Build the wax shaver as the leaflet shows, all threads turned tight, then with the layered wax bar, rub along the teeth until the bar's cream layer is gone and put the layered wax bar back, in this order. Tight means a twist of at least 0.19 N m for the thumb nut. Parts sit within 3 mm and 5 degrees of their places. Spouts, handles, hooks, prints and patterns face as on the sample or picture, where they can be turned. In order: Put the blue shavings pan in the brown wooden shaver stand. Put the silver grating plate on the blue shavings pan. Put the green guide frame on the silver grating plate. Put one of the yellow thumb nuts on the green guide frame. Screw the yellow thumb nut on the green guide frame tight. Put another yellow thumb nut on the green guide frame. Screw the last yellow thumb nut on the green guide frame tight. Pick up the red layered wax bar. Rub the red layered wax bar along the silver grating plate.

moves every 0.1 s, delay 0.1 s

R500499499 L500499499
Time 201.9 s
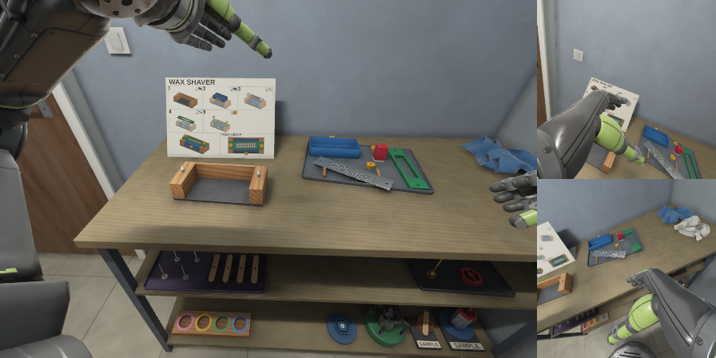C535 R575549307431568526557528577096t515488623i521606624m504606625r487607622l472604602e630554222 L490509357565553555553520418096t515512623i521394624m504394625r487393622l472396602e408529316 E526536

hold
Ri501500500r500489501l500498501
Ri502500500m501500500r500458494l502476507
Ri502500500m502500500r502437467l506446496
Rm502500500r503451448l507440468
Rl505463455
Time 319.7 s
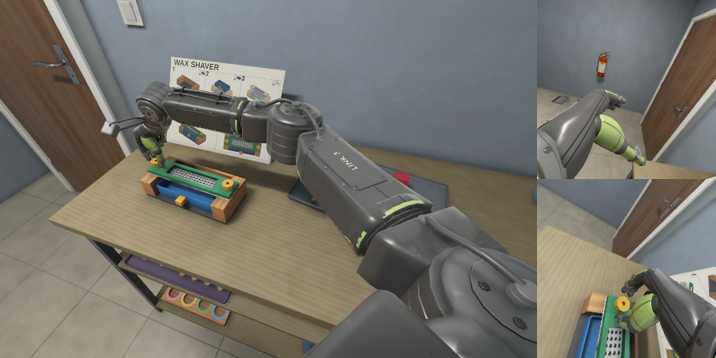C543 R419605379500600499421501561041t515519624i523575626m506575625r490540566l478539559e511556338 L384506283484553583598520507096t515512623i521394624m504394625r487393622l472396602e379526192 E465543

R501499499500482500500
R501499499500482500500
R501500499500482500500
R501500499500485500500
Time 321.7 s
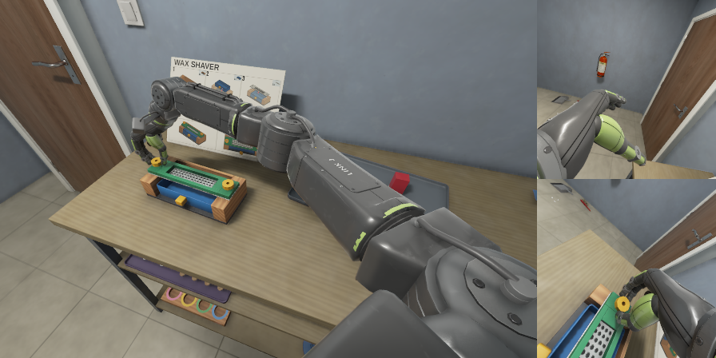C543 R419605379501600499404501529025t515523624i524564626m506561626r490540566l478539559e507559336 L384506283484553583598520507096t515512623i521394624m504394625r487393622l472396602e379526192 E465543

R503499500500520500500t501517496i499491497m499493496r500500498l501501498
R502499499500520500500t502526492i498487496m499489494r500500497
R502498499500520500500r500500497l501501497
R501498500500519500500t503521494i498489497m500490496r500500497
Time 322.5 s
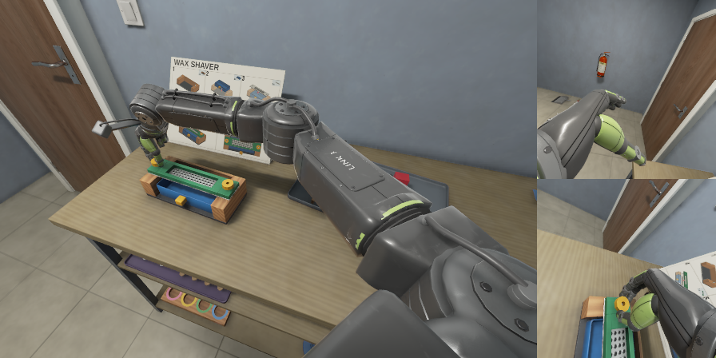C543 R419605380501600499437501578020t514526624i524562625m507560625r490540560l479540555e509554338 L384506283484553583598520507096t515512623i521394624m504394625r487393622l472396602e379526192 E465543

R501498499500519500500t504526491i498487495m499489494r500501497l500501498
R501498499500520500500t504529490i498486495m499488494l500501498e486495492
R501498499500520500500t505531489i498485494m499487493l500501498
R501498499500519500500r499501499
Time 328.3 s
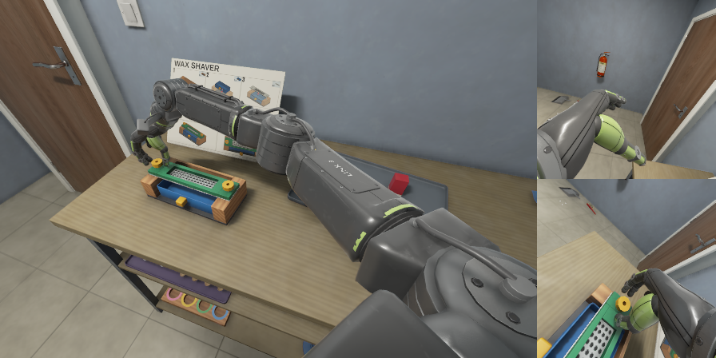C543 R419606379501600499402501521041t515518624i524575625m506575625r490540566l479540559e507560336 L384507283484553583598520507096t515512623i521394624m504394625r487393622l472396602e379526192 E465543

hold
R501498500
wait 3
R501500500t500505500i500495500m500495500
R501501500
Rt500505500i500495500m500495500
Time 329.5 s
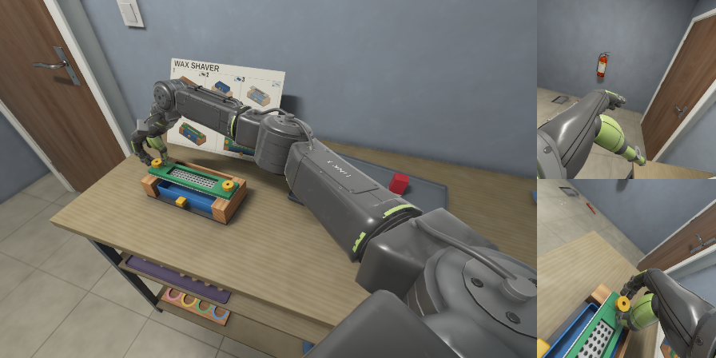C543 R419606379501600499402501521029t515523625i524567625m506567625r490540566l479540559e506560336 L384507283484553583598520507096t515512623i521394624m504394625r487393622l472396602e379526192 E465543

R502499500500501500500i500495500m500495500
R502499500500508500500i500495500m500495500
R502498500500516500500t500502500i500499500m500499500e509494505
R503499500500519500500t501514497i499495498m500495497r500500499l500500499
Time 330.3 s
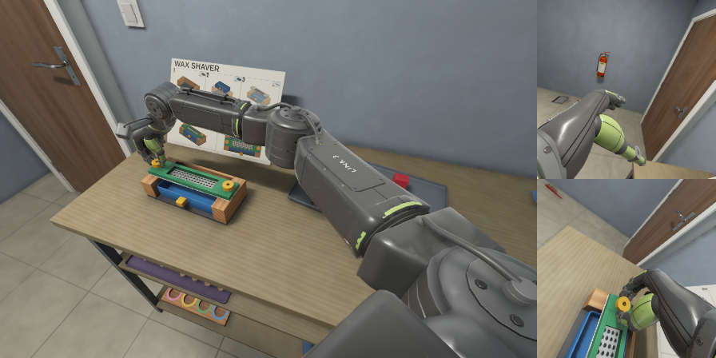C543 R419606379501600499415501552021t515525624i524561625m506561625r490540563l479540557e510557338 L384507283484553583598520506096t515512623i521394624m504394625r487393622l472396602e379526192 E465543

R502498501500520501500l501501498
R502498500500520501500t501522493i498489496r500500497l500500498
R502498500500520500500t501525493i498488496m500488495l500500498
R502498500500519500500t501523493m500489495r500501497l500500498
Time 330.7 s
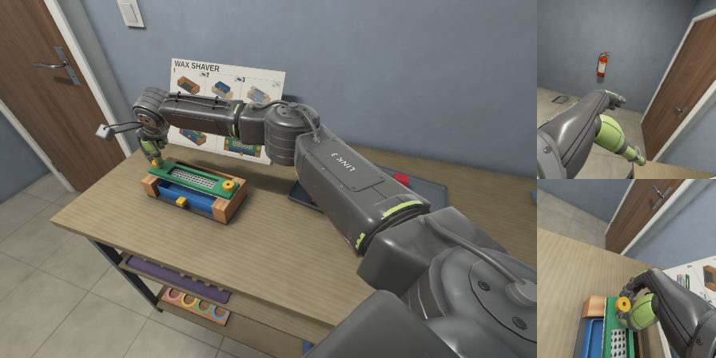C543 R419606379500600500434500575021t515525624i523561625m506561625r490540560l479540554e509555338 L384507283484553583598520507096t515512623i521394624m504394625r487393622l472396602e379526192 E465543

R502498500500519500500t501520495i499490497m500490496l500501498
R502498500500519500500t501520494
R502498500500519500500r499501499l500501499
R502498499500519500500
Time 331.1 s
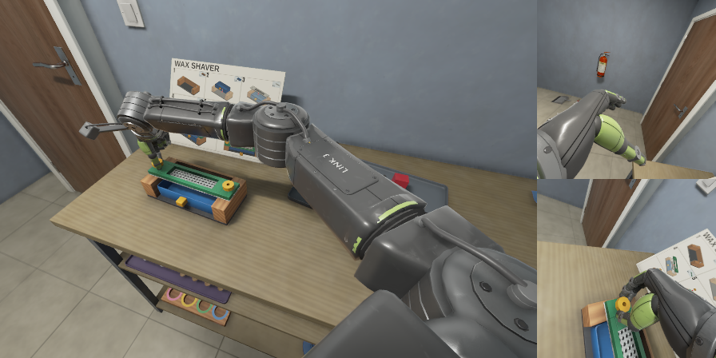C543 R419606379500600499458501591021t515525624i524561625m507561625r490541557l479541552e504554335 L384507283484553583598520507096t515512623i521394624m504394625r487393622l472396602e379526192 E465543

R502498499500520500500
R502498499500520500500r500502499e479496486 Le500500501
R502498499500519500500
R502498499500519500500
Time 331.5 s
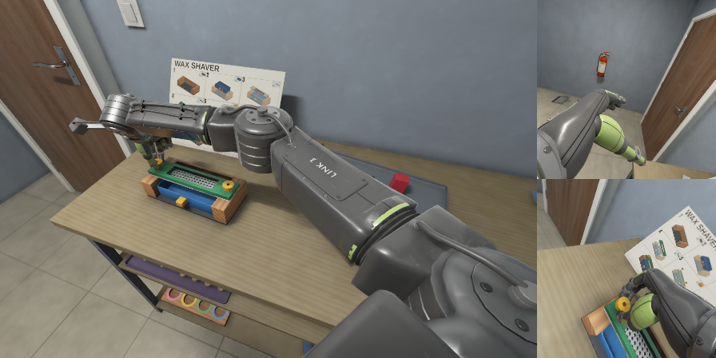C543 R420606379500600499487501599021t514525624i524560625m507562625r490542556l478541551e497554331 L384507283484553583598520507096t515512623i521394624m504394625r487393622l472396602e379526192 E465543

R502499499500518500500
R502499499500511500500
Rt505522494m499488495
Rm499488494
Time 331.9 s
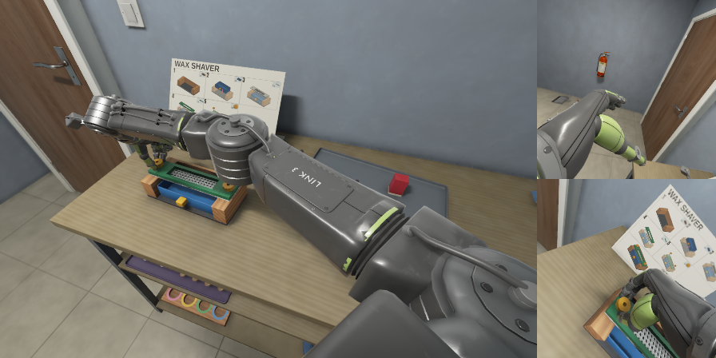C543 R420606380500600500511500599021t513525624i524560625m507562625r490543556l478541551e489554324 L384507283484553583598520507096t515512623i521394624m504394625r487393622l472396602e379526192 E465543

Rt506525492i497489495m499487493
R502498499t504520494i498491496m499489495
R502497499t501507499i499497499m499497499
R502495499t499499500i501501500m500501500
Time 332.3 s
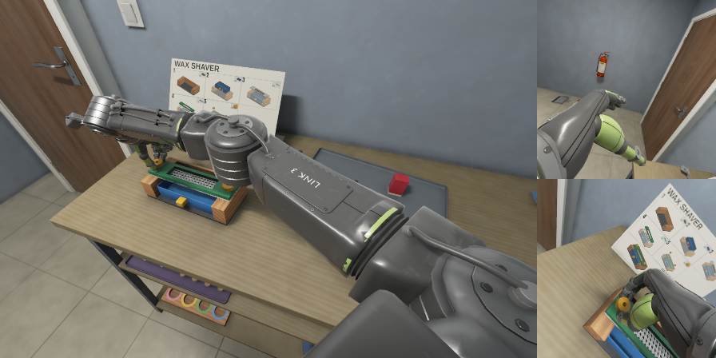C543 R420606379500600499511501599021t514525624i524560625m507561625r490543556l478541551e489554324 L384507283484553583598520506096t515512623i521394624m504394625r487393622l472396602e379526192 E465543

Rt499497500i500503500m500503500
Rt500495500i500505500m500505500
R502498499t501491500i500513501m500513500r500498504l500499502
Rt501495500i500511500m500510500r500499503l500498505
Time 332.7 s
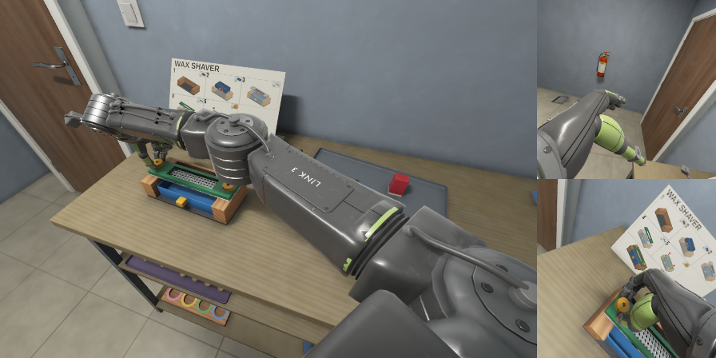C543 R420605379500600500511500599028t513522624i524564625m507565625r490543556l478541551e489554324 L384507283484553583598520507096t515512623i521394624m504394625r487393622l472396602e379526192 E465543

Rt501500500r500498507l500499504
Ri499502500
Rr500500504l501500502
Rr500500502
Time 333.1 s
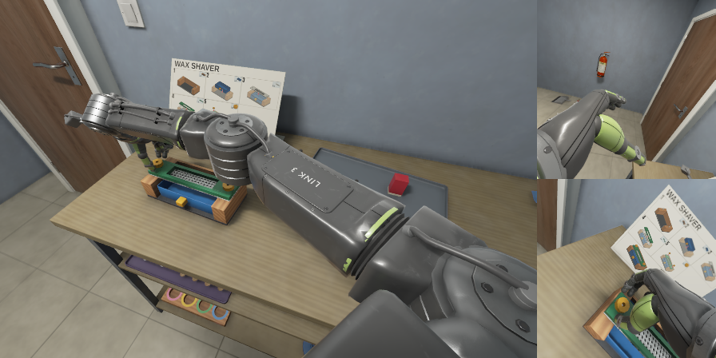C543 R420605380500600499511500599042t514518624i524575625m507575625r490540563l478540556e489554324 L384507283484553583598520507096t515512623i521394624m504394625r487393622l472396602e379526192 E465543

R502500499r500500502l500500502
Rl500500502
R502499499r500500501
hold
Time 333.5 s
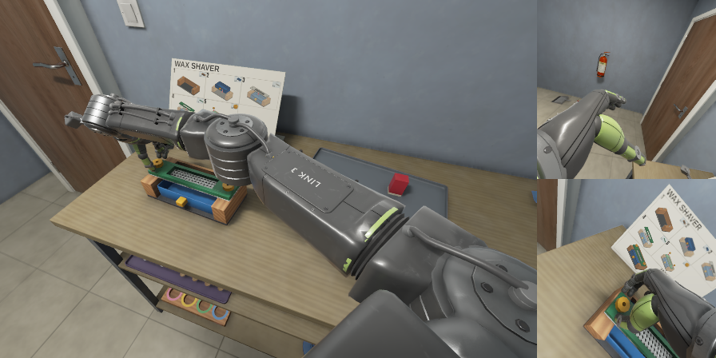C543 R420606379500600499511500599041t515519624i524575625m507575625r490540565l478540558e489554324 L384507283484553583598520507096t515512623i521394624m504394625r487393622l472396602e379526192 E465543

R502498499500499500500
R502498499500496500500l501499501
R501499500500492500500
R501499500500487500500
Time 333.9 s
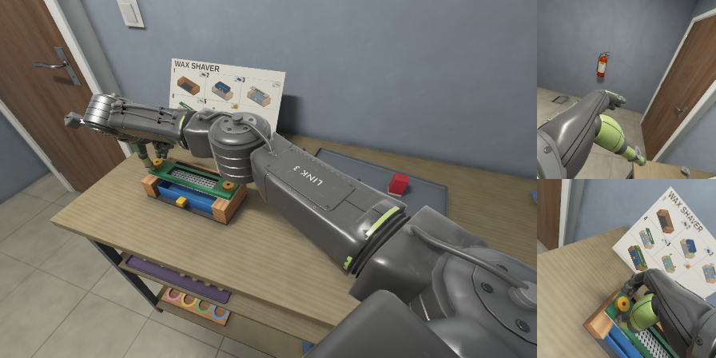C543 R420606379500600500505500600041t515519624i524575625m507575625r490540566l479539560e491554326 L384507283484553583598520507096t515512623i521394624m504394625r487393622l472396602e379526192 E465543

R502499499500483500500
R502498500500482500500
R502498500500482501500
R501499499500483501500
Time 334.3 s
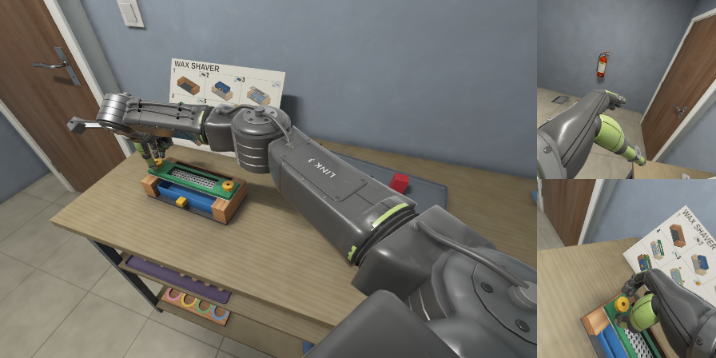C543 R420605379501600500482500598041t515519624i524575625m507575625r490540566l479539560e497554331 L384507283484553583598520506096t515512623i521394624m504394625r487393622l472396602e379526192 E465543

R501499499500483500500e515499509
R501499499500482500500
R502499500500482500500
R502500500500483501500
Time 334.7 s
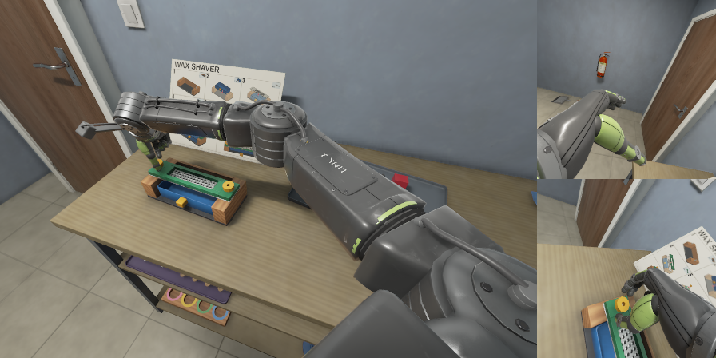C543 R420606379501600500456500590041t515519624i524575625m507575625r490540566l479539560e504554335 L384508283484553583598520506096t515512623i521394624m504394625r487393622l472396602e379527192 E465543

R501498500500483501500
R501498500500482500500
R501499499500482500500
R502499500500483500500
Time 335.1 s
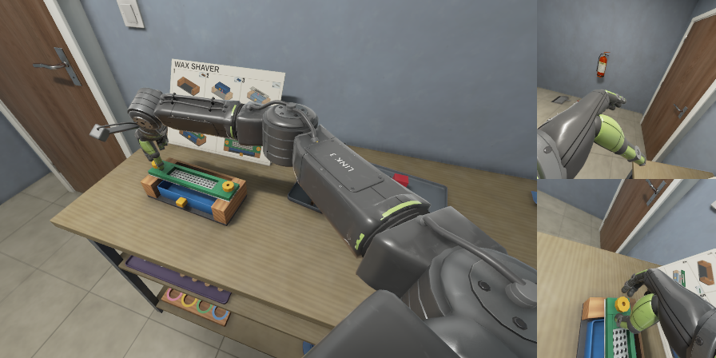C543 R419606379501600500434500575041t515519624i524575625m507575625r490540566l479539560e509556337 L384508283484553583598520506096t515512623i521394624m504394625r487393622l472396602e379527192 E465543

R502500500500483500500
R501499500500482501500
R501499499500482501500
R502499499500483500500
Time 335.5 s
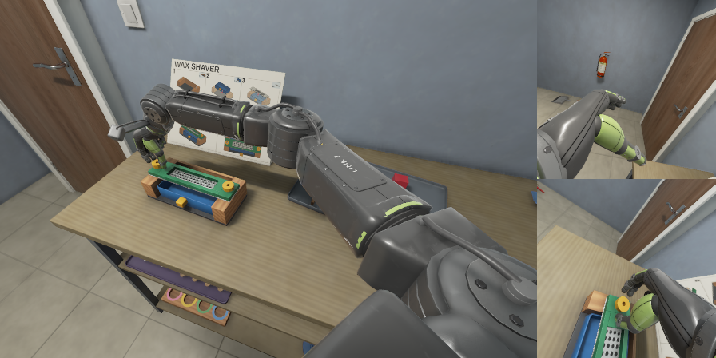C543 R419606379500600500417500555041t515519624i524575625m507575625r490540566l479539560e511558338 L384508283484553583598520506096t515512623i521394624m504394625r487393622l472396602e379527192 E465543

R502499499500486500500
R501499499500489500500
R501499500500494500500
R501499499500498500500
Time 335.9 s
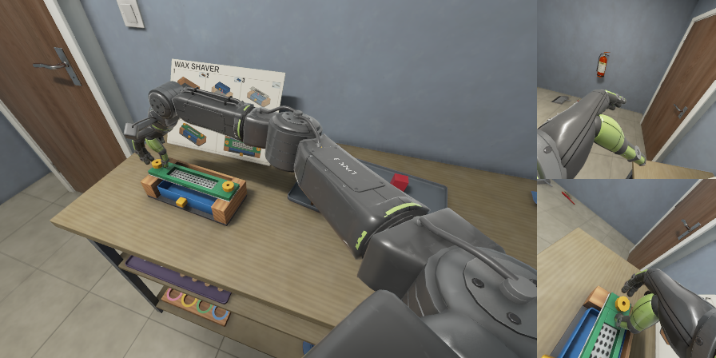C543 R419606379500600500408500538041t515519624i524575625m507575625r490540566l479539560e510560338 L384508283484553583598520507096t515512623i521394624m504394625r487393622l472396602e379527192 E465543

R502499499
hold
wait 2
R501500500t500505500i500495500m500495500
R501501501
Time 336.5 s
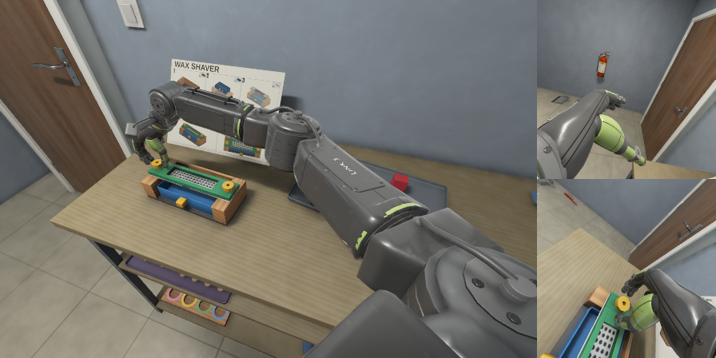C543 R419606379500600500407500538039t515520624i523574626m507574625r490540566l479539560e510560338 L384508283484553583598520507096t515512623i521394624m504394625r487393622l472396602e379527192 E465543

Ri500495500m500495500
Rt500504500i500495500m500495500
Rt500504500i500495500m500495500
Rt500504500i500494500m500495500
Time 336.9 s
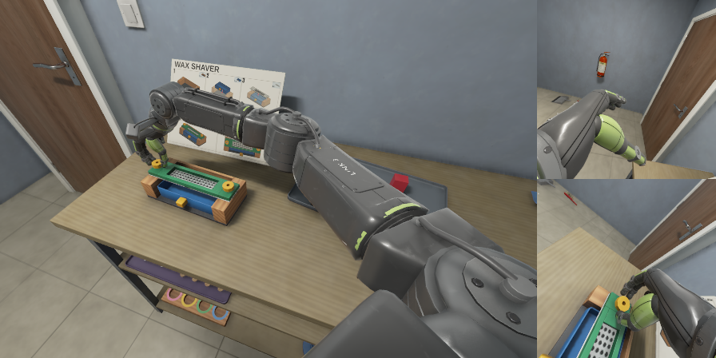C543 R419607379500600500407500538029t515524624i524568626m507568625r490540566l479539560e510560338 L384508283484553583598520507096t515512623i521394624m504394625r487393622l472396602e379527192 E465543

Rt500499500i500494500m500495500
R501499500500501500500i500499500m500495500
R501499500500508500500m500494500e500493501
R502499500500515500500t501506499i500495499m499498499
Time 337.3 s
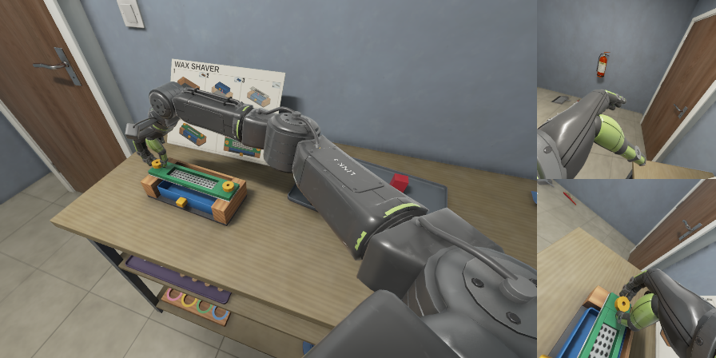C543 R419607379500600500408501539025t514523625i524564626m507562626r490540566l479539560e510560338 L384508283484553583598520507096t515512623i521394624m504394625r487393622l472396602e379527192 E465543

R502498499500519500500t502519496i499490498m499494497r500500498l500500498
R502498499500520500500t502520495i499490497m499493496r500500497
R501498500500520500500t504521494i498489496m500492496r500500497l501500497
R501498500500519500500t505522493i498488495m500491495r500500497
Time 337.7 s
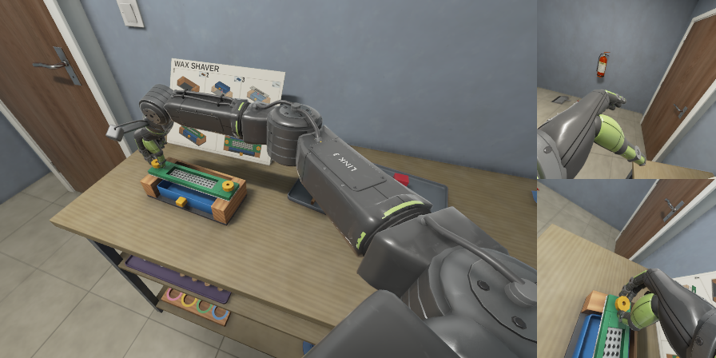C543 R419607379501600500425501566020t512526624i524562626m506561625r490540563l479539557e510556338 L384507283484553583598520507096t515512623i521394624m504394625r487393622l472396602e379526192 E465543

R501498500500519501500t506524492m499490495r500500497l501501497
R501498500500520501500t507527491i497487495m499489495r500500497
R502498500500520500500t508530489i497486495m499488494r500500497l500500498
R502498500500520500500t509531489i497485495m500487494r500501497l500500498
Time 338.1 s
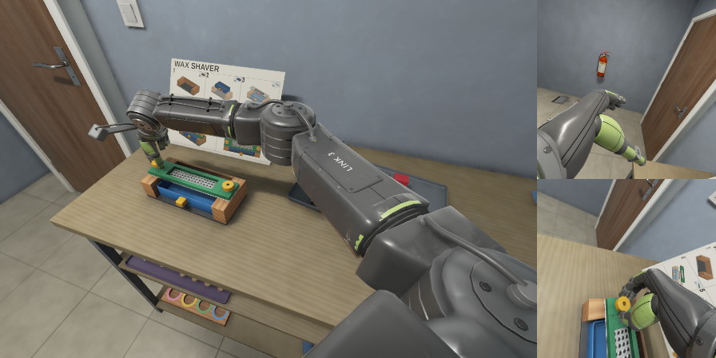C543 R419607379500600499447501585019t511527624i524561625m506561625r490540560l479540554e507554336 L384507283484553583598520507096t515512623i521394624m504394625r487393622l472396602e379526192 E465543

R501498500501519500500l500500498
R501498500501519500500t510530489m499487494r500501498l500501498
R502498499500520500500
R502498499500519500500t513531488r499501499l500501499
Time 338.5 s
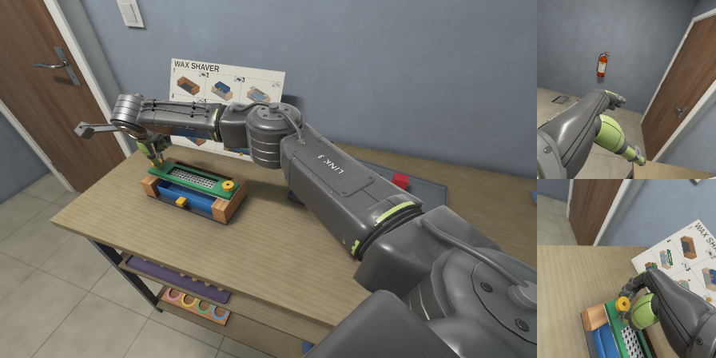C543 R420607379500600500470500595019t510527624i525560625m506561625r490541557l479540552e502554334 L384507283484553583598520507096t515512623i521394624m504394625r487393622l472396602e379526192 E465543

R501498500500514500500
R501498500500510500500
R502498500500508500500t514531489i496485494r500501499l500501499
R502498500500507500500
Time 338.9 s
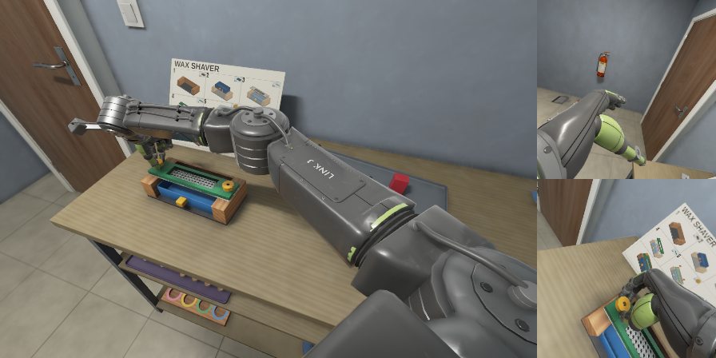C543 R420607379500600500490500600019t509527624i525561625m506561625r490542557l478541551e496554330 L384507283484553583598520507096t515512623i521394624m504394625r487393622l472396602e379526192 E465543

R501498500500507500500t515531488r500501499
R502498499500507500500
hold
Rt516531488
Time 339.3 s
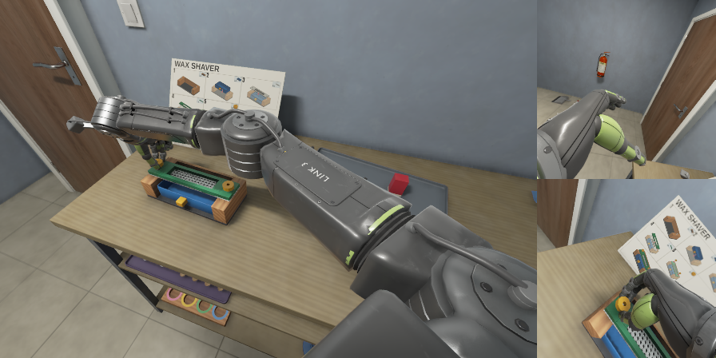C543 R420606379500600500498500600019t509527624i524561625m506561625r490543556l478542551e494554328 L384507283484553583598520507096t515512623i521394624m504394625r487393622l472396602e379526192 E465543

R502499499500500500500
hold
Rt517531488
hold
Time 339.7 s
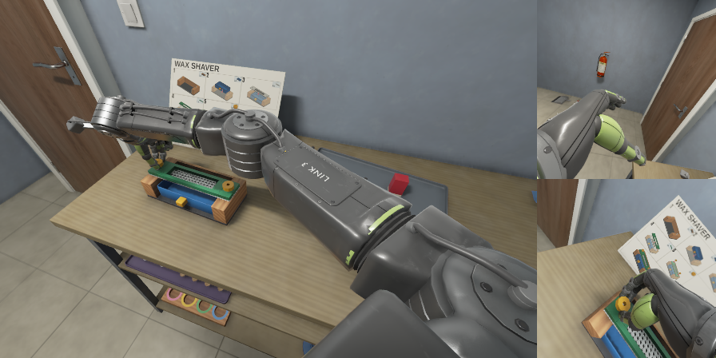C543 R420607379500600500497500600019t510527624i524561625m506561625r490543556l478542551e494554328 L384507283484553583598520506096t515512623i521394624m504394625r487393622l472396602e379526192 E465543

hold
R501497500t512521494i498489496m500491496
R501495500t503505499i499497499m500498499
Rt500499500i500502500m500502500
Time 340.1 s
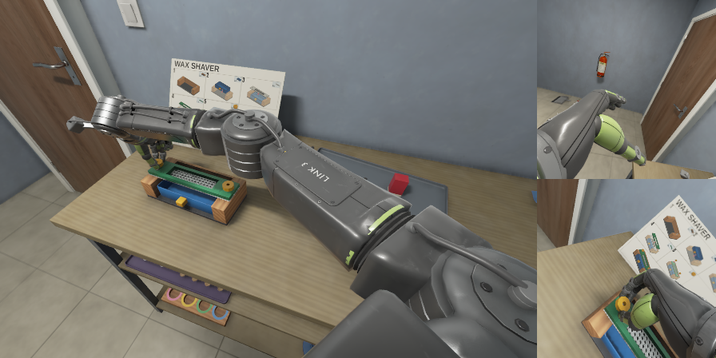C543 R420606379501600500497500600021t510526624i524561626m506562625r490543556l478542551e494554328 L384507283484553583598520507096t515512623i521394624m504394625r487393622l472396602e379526192 E465543

Rt500497500i500504500m500503500
Rt501495500i500508500m500507500r500500501l500500501
Rt504491500i500512500m500512500r500498504l500498504
Rt505493500m500509500r500499504l501497504
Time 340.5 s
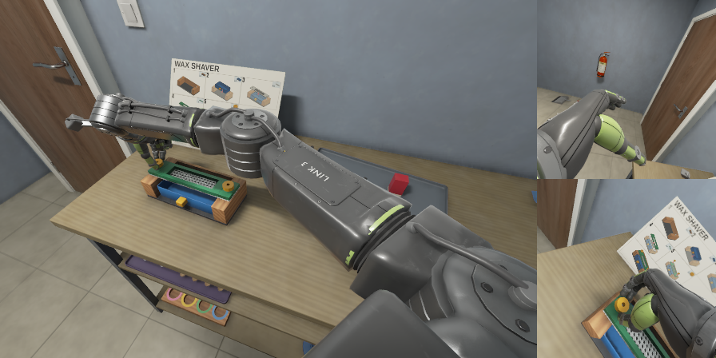C543 R420605379500600500498500600031t510522624i524568626m506567625r490543556l478542551e493554328 L384507283484553583598520507096t515512623i521394624m504394625r487393622l472396602e379526192 E465543

Rt503498500i500505500m500505500r500498506l500499504
R502500499t502502500l500500502
R502496499t501493500i500509500m500510500r500499505l500500502
R503490499r500500502l501500502
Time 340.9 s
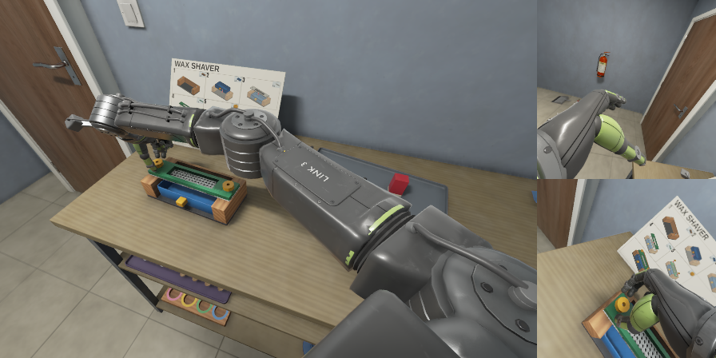C543 R420606379501600500498500600042t514518624i524575626m506575625r490540563l478540556e493554328 L384507283484553583598520507096t515512623i521394624m504394625r487393622l472396602e379526192 E465543

R510483499500498500500m500507500r500500502
R523478499500495498500l500500502
R536479498500493497500r500500501l500500502
R546487497500491496500
